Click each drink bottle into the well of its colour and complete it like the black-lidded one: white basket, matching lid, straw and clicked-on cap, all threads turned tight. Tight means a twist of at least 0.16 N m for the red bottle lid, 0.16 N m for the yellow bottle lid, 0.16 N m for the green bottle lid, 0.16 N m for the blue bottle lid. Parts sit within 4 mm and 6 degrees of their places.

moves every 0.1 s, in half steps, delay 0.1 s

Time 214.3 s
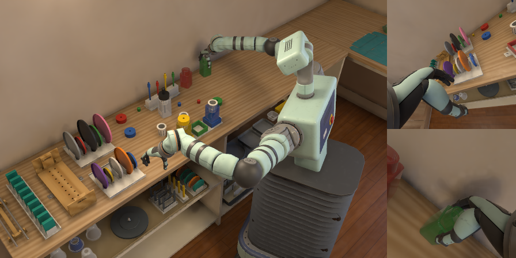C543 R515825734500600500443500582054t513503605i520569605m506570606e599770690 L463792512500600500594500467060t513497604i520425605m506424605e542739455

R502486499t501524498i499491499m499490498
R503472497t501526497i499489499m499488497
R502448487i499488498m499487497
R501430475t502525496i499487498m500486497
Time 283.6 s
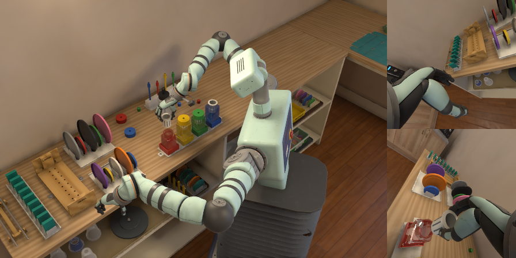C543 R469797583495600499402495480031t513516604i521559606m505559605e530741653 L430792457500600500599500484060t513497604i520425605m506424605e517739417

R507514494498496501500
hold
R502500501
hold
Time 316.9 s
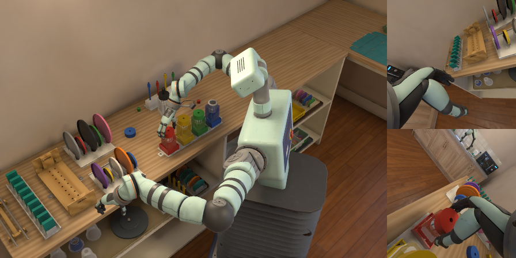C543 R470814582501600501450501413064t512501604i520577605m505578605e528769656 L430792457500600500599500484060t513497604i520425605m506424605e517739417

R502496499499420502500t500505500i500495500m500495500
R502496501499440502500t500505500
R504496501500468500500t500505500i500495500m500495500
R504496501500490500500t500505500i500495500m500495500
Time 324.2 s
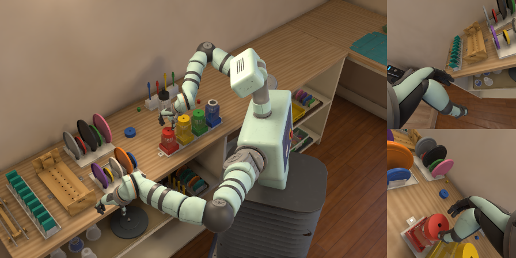C543 R469804587500600499422500562039t513513604i520566606m505565605e516744640 L430792457500600500599500484060t513497604i520425605m506424605e517739417

R484466593500516500500t500499500i500497500m500498500
R482474599500518500500t500499500i500499500
R481478602502518499500t501506499i500496500m500496500
R481480604502518499500t500502500i500498500m500498500e539514538
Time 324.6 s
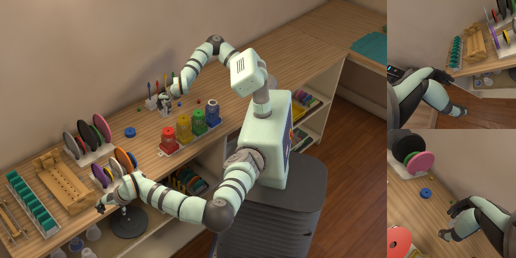C543 R465798608500600499430501572035t513515604i520563605m505563605e526743651 L430792458500600500599500484060t513497604i520425605m506424605e517739417

R481482604501520502500t500505500i500497500m500498500
R481482604501520502500t500499500i500501500m500501500
R481482604502518499500t500499500i500501500
R481482604500518500500i500501500
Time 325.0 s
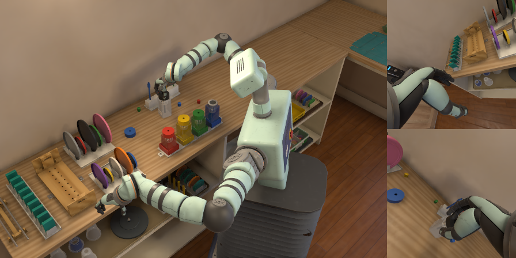C543 R460795631500600499441501581031t513518604i520562605m505562605e534745658 L430792457500600500599500484060t513497604i520425605m506424605e517739417

R481482604501520502500
R481484604502518501500
R481488602502518501500
R483494595501518502500
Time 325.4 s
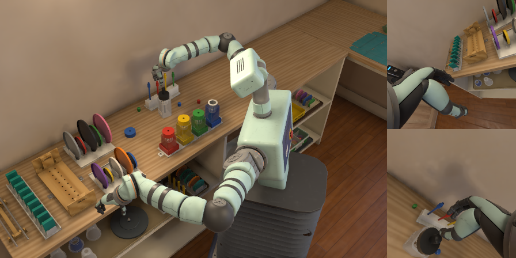C543 R456792654500600499454501589032t513517604i520562605m505562605e537747660 L430792458500600500599500484060t513497604i520425605m506424605e517739417

R485506582501514502500
R489518566502512501500
R493532540502508499500
R498538513
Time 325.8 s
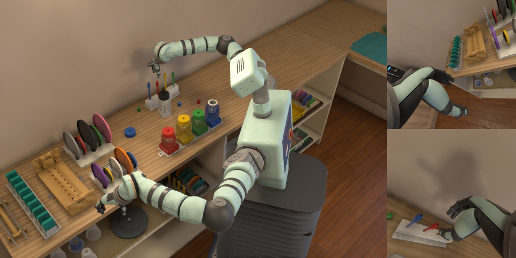C543 R453796669500600499462501593032t513517604i520562605m505562605e536750660 L430792458500600500599500484060t513497604i520425605m506424605e517739417

R501532502
R502518499501500502500
R504508499
hold
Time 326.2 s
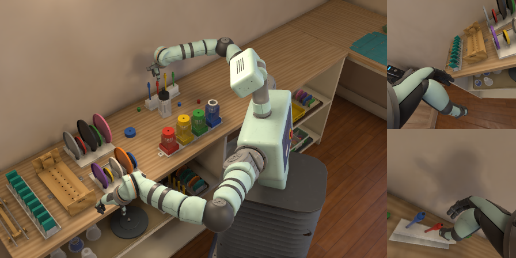C543 R453802669500600500462500593032t513517604i520562605m505562605e536753661 L430792458500600500599500484060t513497604i520425605m506424605e517739417

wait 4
R502496499
hold
R502496499
hold
hold
R502502499
R502510499
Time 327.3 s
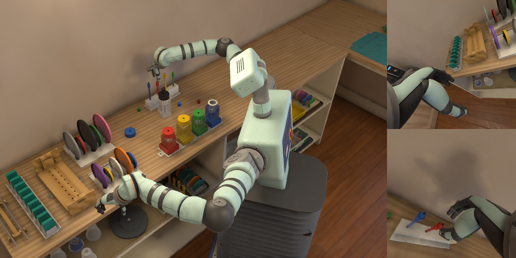C543 R453801669500600500462500593032t513517604i520562605m505562605e536753660 L430792458500600500599500484060t513497604i520425605m506424605e517739417

R502520501
R502528501
R504530499
R504526499t500503500i500497500m500498500
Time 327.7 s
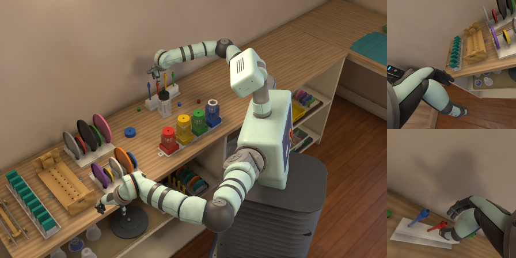C543 R453807669500600500462500593032t513517604i520562605m505562605e536756661 L430792458500600500599500484060t513497604i520425605m506424605e517739417

R502516501t500505500i500495500m500496500
R502508501i500495500m500496500
Rt500504500i500495500m500496500
Rt500504500i500495500m500496500
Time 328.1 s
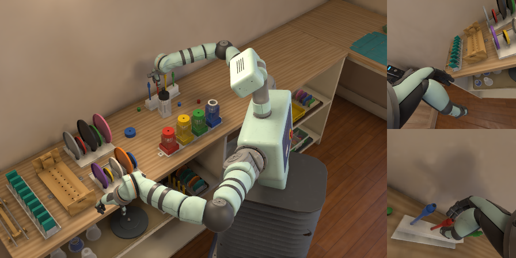C543 R453811669500600500462500593024t513521604i520557605m505558605e535757661 L430792458500600500599500484060t513497604i520425605m506424605e517739417

Ri500495500m500496500
Rt500503500i500495500m500496500
Rt500504500i500495500m500495500
Ri500495500
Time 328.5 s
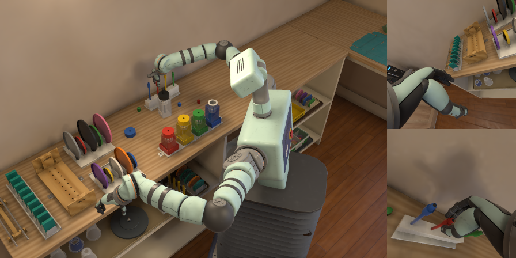C543 R453811669500600500462500593015t513525604i520551605m505554605e535757661 L430792458500600500599500484060t513497604i520425605m506424605e517739417

Rt500504500i500494500m500495500
Rt499500500i500497500m500495500
Ri500500499m500495500
Rt500505499i499497499m500500499
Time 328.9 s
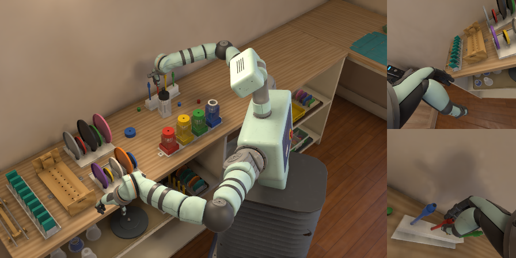C543 R453811669500600500462500593010t513525605i520547606m505549606e535757661 L430792458500600500599500484060t513497604i520425605m506424605e517739417

Rt501510497i499496498m500499498
R502486499t501508498i499496499m500500499
R502472499m500498499
R504452499t501507498i499495499m500497499
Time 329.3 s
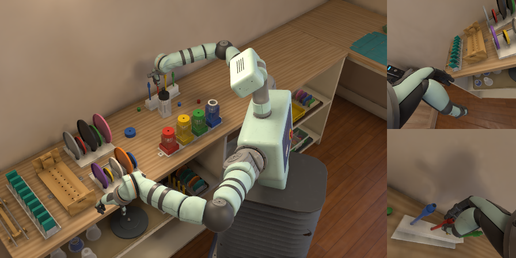C543 R452809669500600500462500593008t513527604i520547605m505550605e536756661 L430792458500600500599500484060t513497604i520425605m506424605e517739417

R504434499
R503414497t501508498
R505402494500498500500i499495498
R506396486502494499500
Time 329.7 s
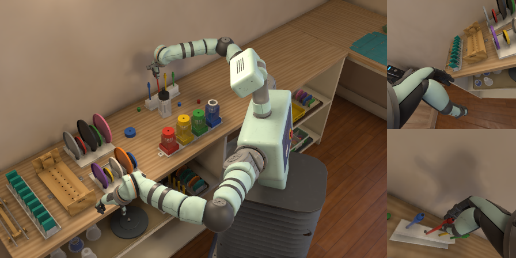C543 R453793668500600500462500592008t513527604i520547606m506550605e537749660 L430792458500600500599500484060t513497604i520425605m506424605e517739417

R506396473502490499500m499496499e498452488
R508402456500484500500t501509497
R511410440500478500500i499495498m500496498
R514428423500472500500
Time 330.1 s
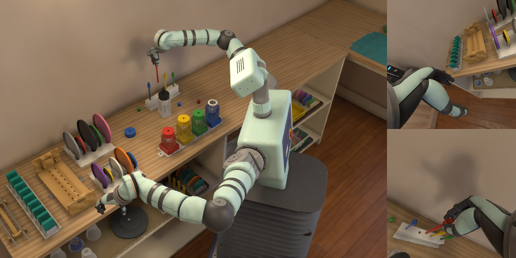C543 R454772661500600500453500588008t513528604i520547606m505549605e538739658 L430792458500600500599500484060t513497604i520425605m506424605e517739417

R516448409499466498500t501510497i498494498
R516470401498464499500
R515486399498462501500
R517500399498462501500
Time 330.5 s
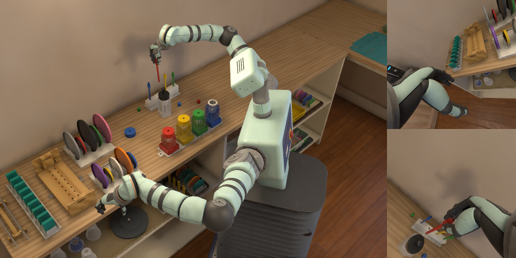C543 R457763640500600500432500573008t513528604i520547606m506549605e538735656 L430792457500600500599500484060t513497604i520425605m506424605e517739417

R517510399498462499500
R517514397499462498500
R517516397499462498500
R517518397498460499500
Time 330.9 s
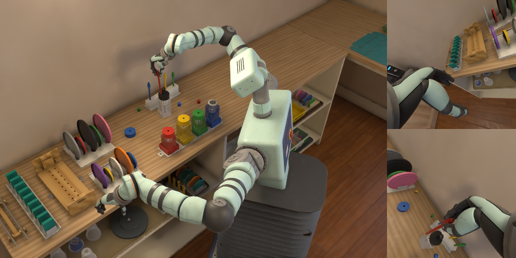C543 R460765618500600501414500551008t513528604i520547606m506549605e535735654 L430792458500600500599500484060t513497604i520425605m506424605e517739417

R517520399498462501500
R515522406498464501500
R514526414498468499500
R511528434498476499500
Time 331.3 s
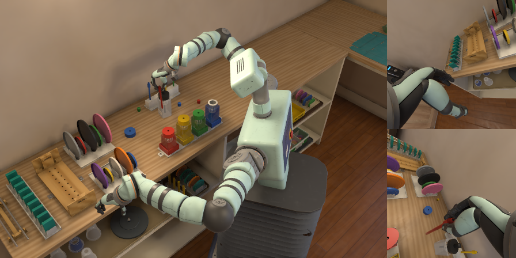C543 R463770596500600501403500525008t513528604i520547606m506549605e528737650 L430792457500600500599500484060t513497604i520425605m506424605e517739417

R509528453498482501500
R507524475498488501500
R505516490
R504506499
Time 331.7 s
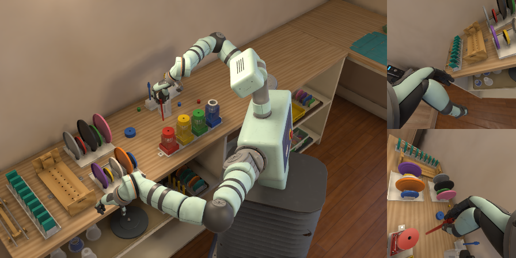C543 R464776587501600500401500514008t513528604i520547606m506549605e525740649 L430792457500600500599500484060t513497604i520425605m506424605e517739417

hold
hold
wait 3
R503498503
hold
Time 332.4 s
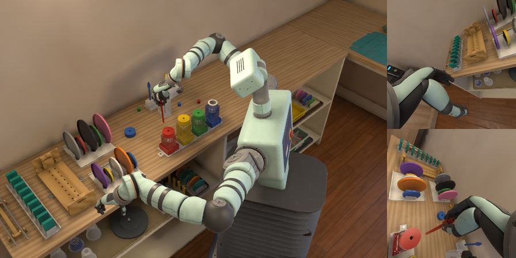C543 R464777587501600500401501514008t513528604i520547606m506549605e525740649 L430792457500600500599500484060t513497604i520425605m506424605e517739417

hold
R510500497
R514502492499500502500
R521504485495500504500
R526508484495500504500
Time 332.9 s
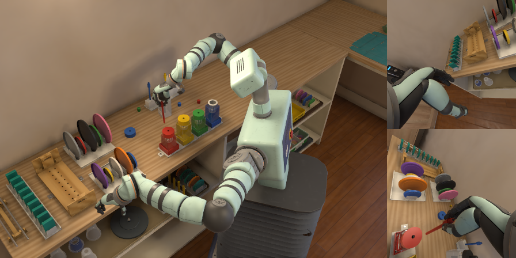C543 R466777586499600499401500514008t513528604i520547606m506549605e525740649 L430792457500600500599500484060t513497604i520425605m506424605e517739417

R526512484495500504500
R521516485497500503500
R514514492
R508512498498500501500t502510497i499493497
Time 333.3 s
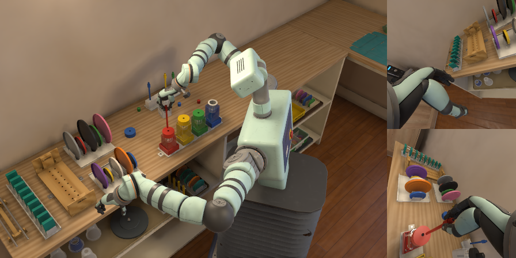C543 R470781582497600496401497514008t513528604i520547606m506549605e525741649 L430792457500600500599500484060t513497604i520425605m506424605e517739417

R502510501
R502510501
R504508501
R502508501
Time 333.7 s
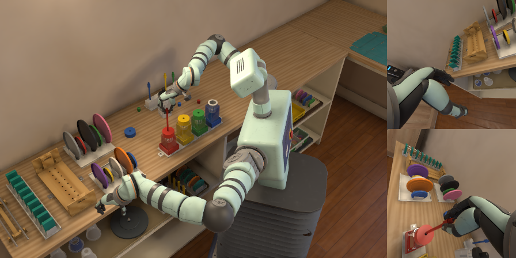C543 R470783582497600495401497514007t513528604i520546605m506549605e525743650 L430792457500600500599500484060t513497604i520425605m506424605e517739417

hold
hold
hold
R503502503
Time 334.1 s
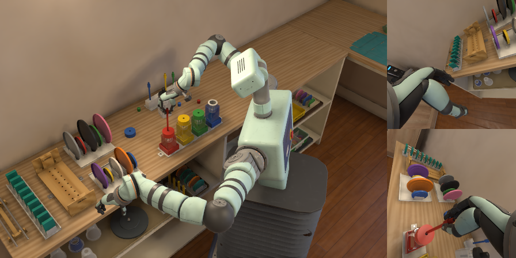C543 R470784582496600495401497514007t513528604i520546605m506549604e525743650 L430792457500600500599500484060t513497604i520425605m506424605e517739417

R503494503
R502486501
R501478502
R498480507
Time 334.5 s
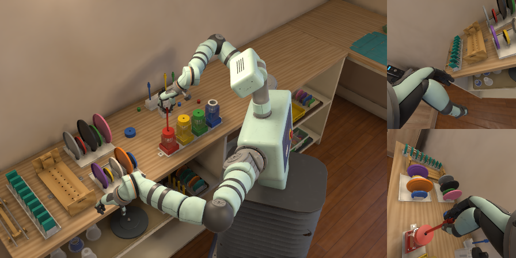C543 R470781582497600495401498514007t513527604i520546605m506549605e525742650 L430792457500600500599500484060t513497604i520425605m506424605e517739417

R491484511
R480484518
R476482524
R482484518
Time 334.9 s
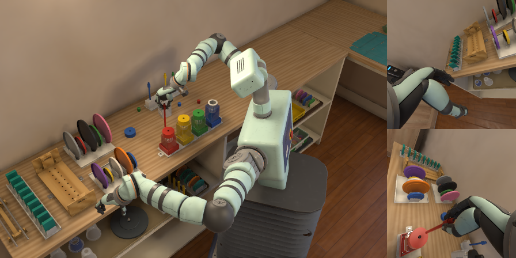C543 R466778585497600495401498514007t513527604i520546605m506549605e526742650 L430792457500600500599500484060t513497604i520425605m506424605e517739417

R492486509
R499490504
hold
R502496501
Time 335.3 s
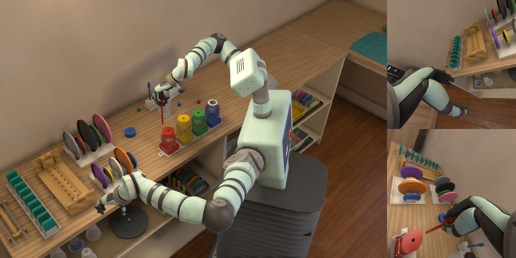C543 R465777587497600495401497514007t513527604i520546605m506549605e526741650 L430792457500600500599500484060t513497604i520425605m506424605e517739417

hold
hold
R508500498
R514502492502500499500
R521506485504500499500
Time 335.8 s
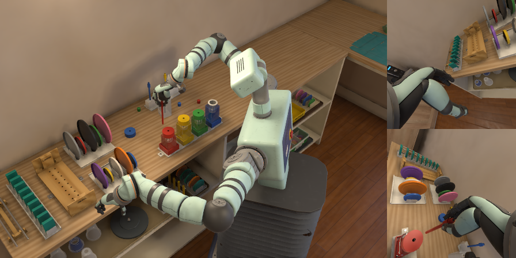C543 R466777586497600496401498514007t513527604i520546605m506549605e526741650 L430792457500600500599500484060t513497604i520425605m506424605e517739417

R524508482504500499500e489504493
R522512483e489506493
R519516488501500498500
R513514494
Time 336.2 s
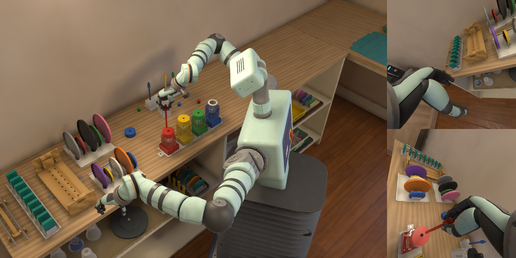C543 R470780582498600498401498514007t513527604i520546605m506549605e524741648 L430792457500600500599500484060t513497604i520425605m506424605e517739417

R506512498
R504510501
R504510501
R502508501
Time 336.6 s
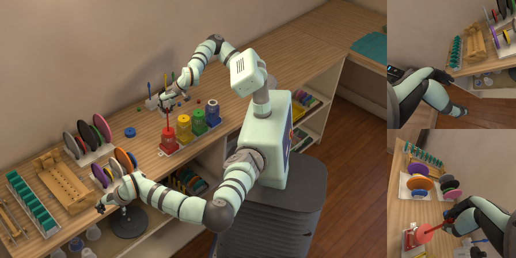C543 R470783582499600498401499514007t513527604i520546605m506549605e524742648 L430792457500600500599500484060t513497604i520425605m506424605e517739417

R502504501
R502500501
hold
R502498501
hold
R502498501
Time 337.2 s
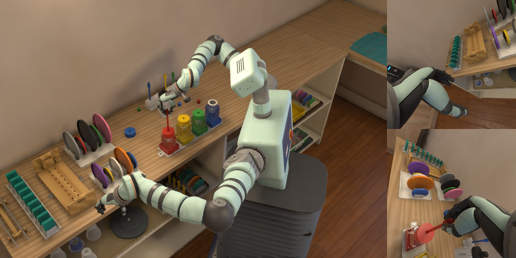C543 R470784582499600498401499514007t513527604i520546605m506549605e524743649 L430792457500600500599500484060t513497604i520425605m506424605e517739417

R502506501
R502516501t503511497m499497499
R502534501
R502552501
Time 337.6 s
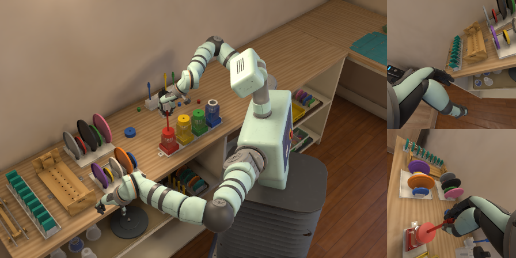C543 R470789582499600498401499514007t514528604i520546605m505549605e523745649 L430792457500600500599500484060t513497604i520425605m506424605e517739417

R502562501
R502562501t502506498i499495498m500498499
R504554501t501506498
R504542501
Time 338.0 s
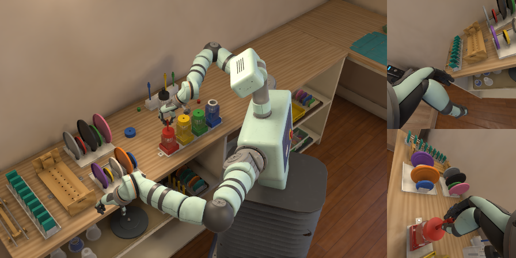C543 R470803582499600498401499514008t514527604i521546605m505549605e521754649 L430792457500600500599500484060t513497604i520425605m506424605e517739417

R502530501m500499500
R502520501
R502512501
R502510501t501505499i499496499
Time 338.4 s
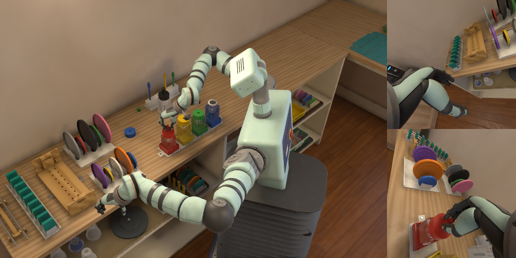C543 R470808582499600498401499514008t514527604i521546605m505550605e521758649 L430792457500600500599500484060t513497604i520425605m506424605e517739417

R502504501500498500500t500502500i500499500m500499500
R502498501500496500500t500499500i500501500m500501500
R502498501500500500500t500499500i500501500
Rt500498500i500502500m500502500
